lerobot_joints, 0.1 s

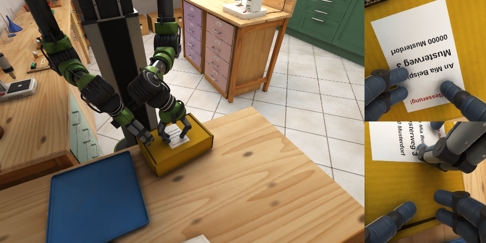R joints -18 -9 108 20 -101 1, 441 -22 878, 50 47 -73, 80 7 59, 19, tips 0 -18 145, 12 18 146, -12 18 147. L joints -30 6 94 -41 -108 -83, 464 76 871, 2 0 -100, 23 97 0, 34, tips 0 25 145, 12 -26 146, -12 -26 146. Torso joints 698. Base. Camera 932 -65 1407, -68 25 -69, 39 92 -5
{"right_j1.pos": -18.1, "right_j2.pos": -8.9, "right_j3.pos": 108.5, "right_j4.pos": 20.1, "right_j5.pos": -100.9, "right_j6.pos": 1.0, "right_grip.pos": 15, "right_thumb_x.pos": 0.0, "right_thumb_y.pos": -18.2, "right_thumb_z.pos": 145.4, "right_index_x.pos": 11.5, "right_index_y.pos": 17.6, "right_index_z.pos": 146.1, "right_middle_x.pos": -11.5, "right_middle_y.pos": 18.0, "right_middle_z.pos": 147.0, "left_j1.pos": -30.3, "left_j2.pos": 6.2, "left_j3.pos": 93.9, "left_j4.pos": -40.7, "left_j5.pos": -107.7, "left_j6.pos": -82.9, "left_grip.pos": 27, "left_thumb_x.pos": 0.0, "left_thumb_y.pos": 24.8, "left_thumb_z.pos": 144.8, "left_index_x.pos": 11.5, "left_index_y.pos": -26.3, "left_index_z.pos": 146.2, "left_middle_x.pos": -11.5, "left_middle_y.pos": -25.9, "left_middle_z.pos": 146.4, "t1.pos": 698.1, "forward.pos": 0.0, "left.pos": 0.0, "turn_left.pos": 0.0}

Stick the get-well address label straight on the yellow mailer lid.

{"right_j1.pos": -18.3, "right_j2.pos": -8.9, "right_j3.pos": 107.7, "right_j4.pos": 20.0, "right_j5.pos": -100.4, "right_j6.pos": 1.2, "right_grip.pos": 27, "right_thumb_x.pos": 0.0, "right_thumb_y.pos": -32.9, "right_thumb_z.pos": 148.4, "right_index_x.pos": 11.5, "right_index_y.pos": 17.7, "right_index_z.pos": 146.1, "right_middle_x.pos": -11.5, "right_middle_y.pos": 18.1, "right_middle_z.pos": 146.9, "left_j1.pos": -28.2, "left_j2.pos": 8.5, "left_j3.pos": 90.8, "left_j4.pos": -40.3, "left_j5.pos": -105.6, "left_j6.pos": -83.9, "left_grip.pos": 30, "left_thumb_x.pos": 0.0, "left_thumb_y.pos": 28.8, "left_thumb_z.pos": 145.9, "left_index_x.pos": 11.5, "left_index_y.pos": -26.4, "left_index_z.pos": 146.2, "left_middle_x.pos": -11.5, "left_middle_y.pos": -25.7, "left_middle_z.pos": 147.1, "t1.pos": 697.3, "forward.pos": 0.0, "left.pos": 0.0, "turn_left.pos": 0.0}
